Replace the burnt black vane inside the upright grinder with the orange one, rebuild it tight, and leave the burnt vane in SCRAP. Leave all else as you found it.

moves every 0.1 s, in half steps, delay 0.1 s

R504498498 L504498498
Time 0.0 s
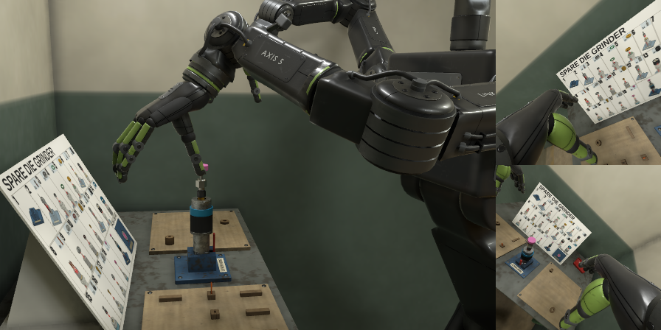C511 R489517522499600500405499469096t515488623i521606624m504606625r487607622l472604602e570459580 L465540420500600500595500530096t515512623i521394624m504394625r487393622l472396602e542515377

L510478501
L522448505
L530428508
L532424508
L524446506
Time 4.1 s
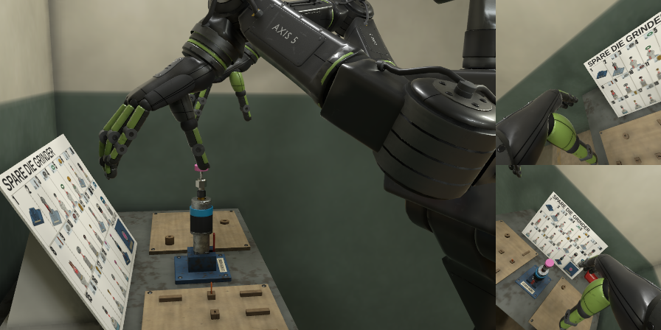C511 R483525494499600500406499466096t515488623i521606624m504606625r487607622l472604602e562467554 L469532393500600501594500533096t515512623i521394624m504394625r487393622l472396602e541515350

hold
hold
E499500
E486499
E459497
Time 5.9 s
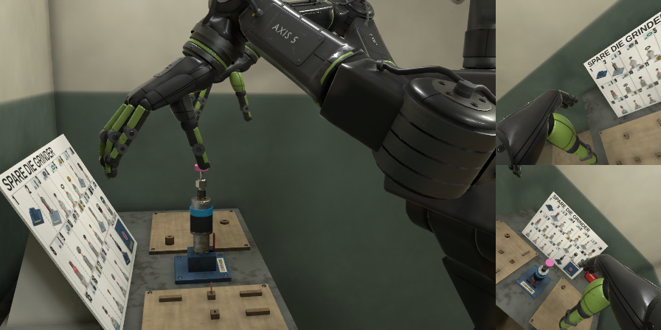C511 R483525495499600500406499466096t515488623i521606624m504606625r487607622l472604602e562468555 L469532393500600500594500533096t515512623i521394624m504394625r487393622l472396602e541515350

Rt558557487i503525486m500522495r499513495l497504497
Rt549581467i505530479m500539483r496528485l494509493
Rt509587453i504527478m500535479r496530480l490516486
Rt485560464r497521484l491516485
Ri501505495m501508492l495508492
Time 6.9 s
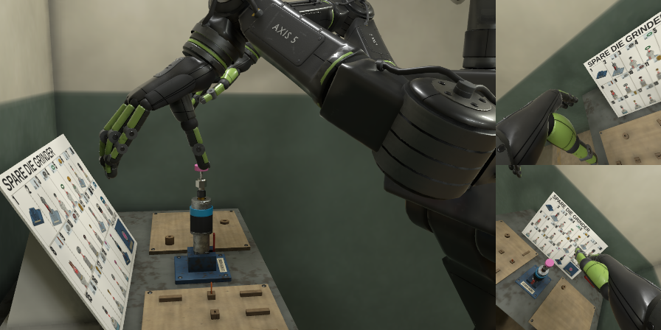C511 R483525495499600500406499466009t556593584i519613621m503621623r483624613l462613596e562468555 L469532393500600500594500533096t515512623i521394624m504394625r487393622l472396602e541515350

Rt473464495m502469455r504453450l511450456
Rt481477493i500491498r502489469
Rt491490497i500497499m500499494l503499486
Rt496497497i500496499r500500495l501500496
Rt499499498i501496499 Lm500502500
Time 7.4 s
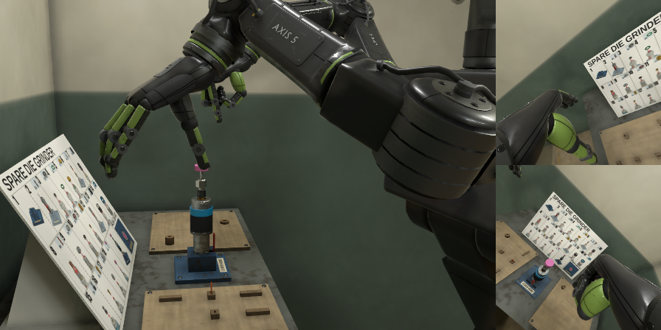C511 R484525495499600500406499466000t523545582i517552626m506544575r490540570l477539561e562468555 L469532393500600500594500533096t515512623i521394624m504394625r487393622l472396602e541515350

Rt499499498 Li498500500m500519499r500511501l500502501
Li496500500m500544485r500542494l502524507
Li495500500m502555462r502563467l506554496
Lm502540457r503550448l507560468
Li498500500m502517470l505538455
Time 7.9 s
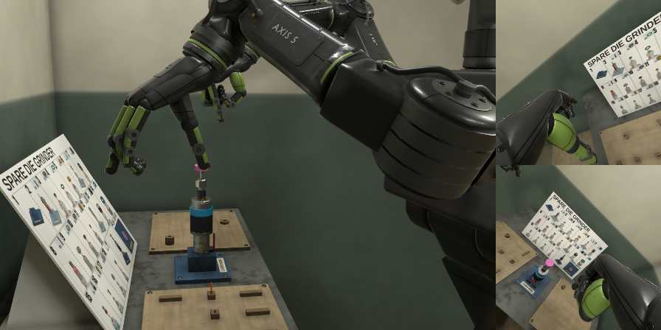C511 R483525495499600500406499466000t521544580i518548625m506544574r490540566l478539560e562468555 L469532393500600500594500533080t515512623i517394624m504440608r488439613l474424609e541515350

Ll501511465
Lm500501494l500500486
Lm500500495r500500498l500498495
Lr500499496l501499497
R503498503 Lr500499496
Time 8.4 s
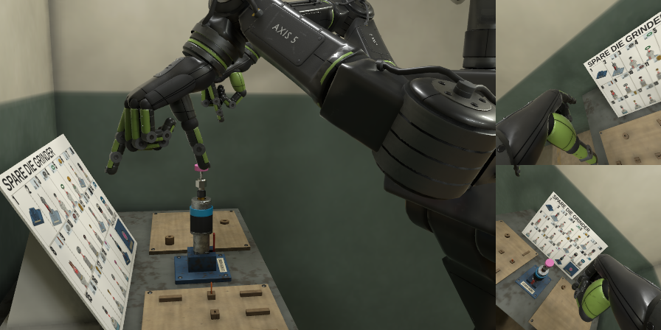C511 R483525494499600500406499466000t521544580i518548625m506544574r490540566l478539560e562468555 L469532393500600500594500533071t515512623i515394624m506457576r490461570l478462562e541515350

R505496507497500499500e498520516 Lr500500498l500500499
R506496510496498500500e496536527 Lr500500499
R506498515496496500500e496546532
R509498516495496498500e493556535
R510500513495494498500e485570538
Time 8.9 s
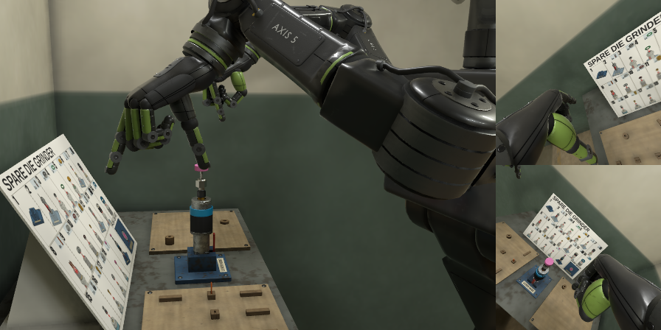C511 R484525497500600497406499465000t521544580i518548625m506544574r490540566l478539560e562475560 L469532393500600500594500533072t515512623i515394624m506457574r490460566l479461560e541515350

R508502510495492498500e478578537
R508504503494488496500e470586532
R507506497494484496500e460592525
R506508489495482498500e452594515
R507506480497478499500e443588503
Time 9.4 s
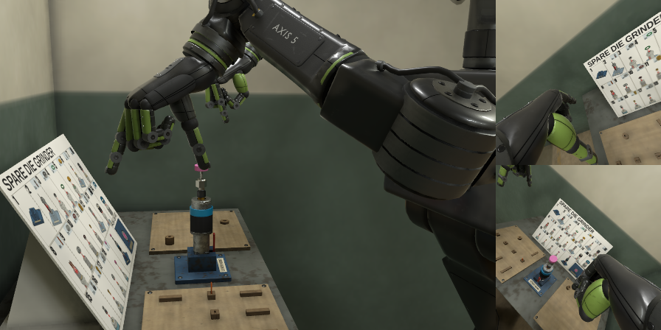C511 R486527499503599491410499456000t521544580i518548625m506543574r490540566l478539560e556497569 L469532393500600500594500533072t515512623i515394624m506457574r490460566l479461560e541515350

R509502473500476500500e432586493
R506498467502474499500e427580480
R507496463503472501500e424568472
R508494460504472505500e430554465
R508490460507474506500e432540460
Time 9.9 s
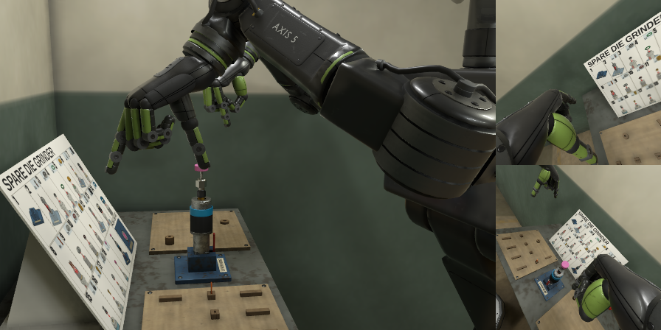C511 R487527492505599491423498436000t521544580i518548625m506543574r490540566l478539560e538519566 L469531393500600500594500533072t515512623i515394624m506457574r490460566l479461560e541515350

R509486462509476505500e436530459
R508486467507480506500e444522458
R508488471506484504500
R506488478506486504500
R505490485503490503500
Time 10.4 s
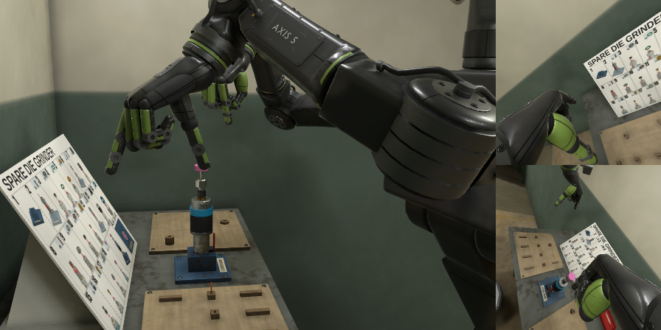C511 R488525483502600498438500421000t521544580i518548625m506543574r490540566l478539560e522527555 L469532393500600500594500533072t515512623i515394624m506457574r490460566l479461560e541515350

R505494491
hold
hold
hold
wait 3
R505496496
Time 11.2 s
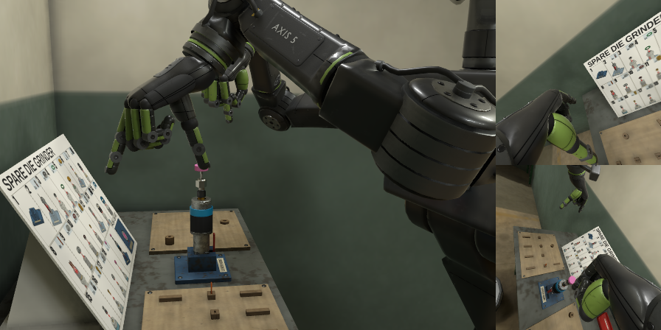C511 R488524481500600500442500419000t521544580i518548625m506543574r490540566l478539560e519527553 L469532393500600500594500533072t515512623i515394624m506457574r490460566l479461560e541515350

hold
hold
R474510478501498502500 L514512518537508507500t500498501i500502501
R449524460 L523528540574516512500t500488501i500511501
R457536463 L525536542587518513500t500488501i500512501
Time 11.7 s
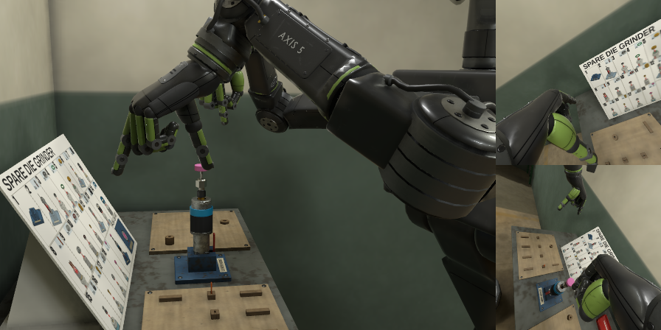C511 R484526478500600500442500418000t521544580i518548625m506543574r490540566l478539560e517528551 L471533398497598519596497529070t515511623i515396624m506457574r490460566l479461560e542519348

R477544479 L527534545589520512500t500487501i500513500
R493552494 L527534552588520514500i500512500
R503550503 L527536556588518514500t500495498i500514500
R505530502 L523538558590518514500t500491499i500513500e566632530
R502508499 L514538557587520513500t500489500i500512500
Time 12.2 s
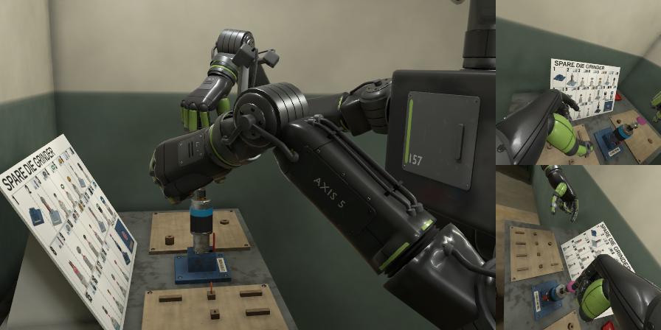C511 R479538474500600500442500418000t521544580i518548625m506543574r490540566l478539560e517533550 L477542414498552585600494506042t515495624i515419625m506457574r490460566l479461560e557554342

L505540561570520509500t500488500i500507500
L498544570552520505500t500490500i500504500
L490542582529524501500t500491500i500504500
R504498500 L482542589513526499500t500496500i500508499l500500499
L476542591506526500500t502476493i503528491m500500498r500500497l500500498
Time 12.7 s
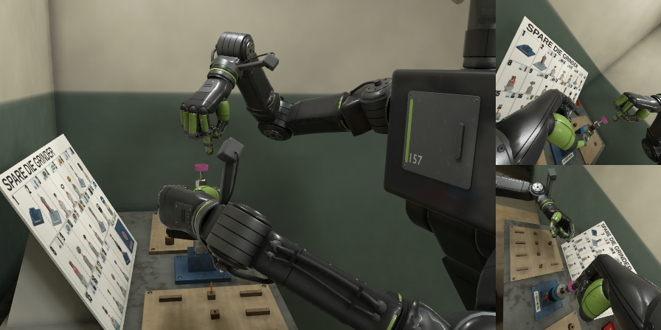C511 R479539474500600500442500418000t521544580i518548625m506543574r490540566l478539560e518533551 L477552434516507598599499484020t515479624i516430625m506457574r490460566l479461560e563576361

L476542591504526500500t500494499i500506499m500499500r500500499l501500500
L487530585503520501500t502475492i503518493m500500498r500500498l501500499e455474559
L499522578502514499500t499511503i498484504m500500501r500500502l500500501e466474533
L511512566500506500500t499512503i498485504m500500501e481484512
L520504555e492492501
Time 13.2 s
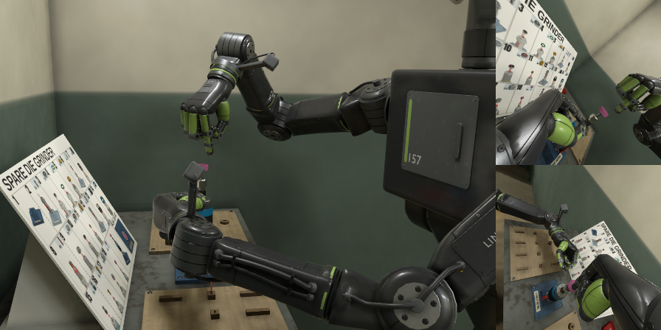C511 R479539474500600500442500418000t521544580i518548625m506543574r490540566l478539560e518533551 L473562458535503593594500465001t516466622i516441623m506457573r490460565l479461559e551571379

L514498531e497496499
L506498510
hold
hold
L503496497
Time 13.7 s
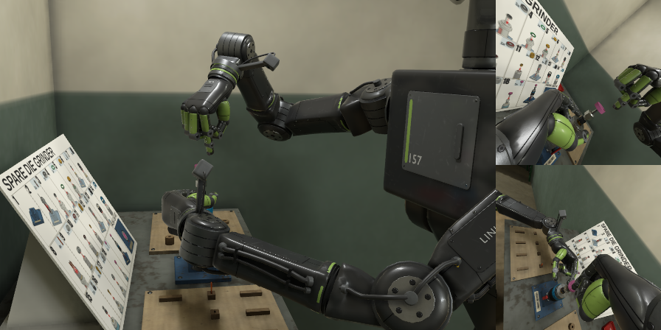C511 R479539474500600500442500418000t521544580i518548625m506543574r490540566l478539560e518534550 L476562465535503594594500465017t515476624i515431626m506456574r490460566l478461559e550571379

hold
R499502498 L496498506500502500500t500496499i500505499r500500499
R491510495 L486502523500506500500t501486497i502514496m500500498r500500498l501500498e475474525
R485516495 L487502531t501493499i501506499m500500499r500500499l501500500e473470524
R484518493 L498502527t501486496i502513496m500500498r500499498l500500498e484484515
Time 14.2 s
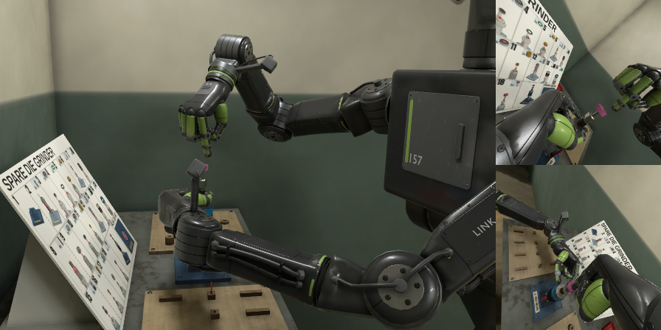C511 R477541474500600500442500418000t521544580i518548625m506543574r490540566l478539560e518534550 L473562468537503593593500463005t516468623i516440623m506456573r490460565l479461559e548568382

R491512493 L507500517t499507502i498492502m500500502r500500501l500500501e494494507
R499502496 Lt499509502m500500502
Lt499513503i498487503
Lt500505501i500495501
Lt500501500i500499500
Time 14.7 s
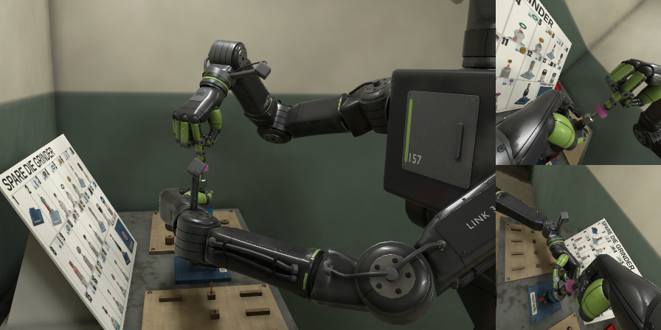C511 R475543473500600500442500418000t521544580i518548625m506543574r490540566l478539560e517535549 L474563471537503593593500463015t515475624i515432625m506456575r490460566l479461559e546566383

Lt500499500
hold
Lt500499500
Lt500495500i500504500
Lt500495500
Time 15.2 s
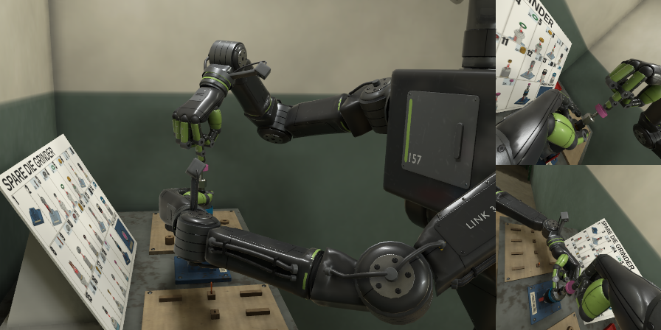C511 R475543473500600500442500418000t521544580i518548625m506543574r490540566l478539560e517535549 L474563471537503593593500463014t515474624i515433625m506456575r490460566l479461559e546566383

Lt500495500i500504500
Lt500496500i500504500
Lt500495500i500504500
Lt500495500i501505500
Lt500501500i501505500
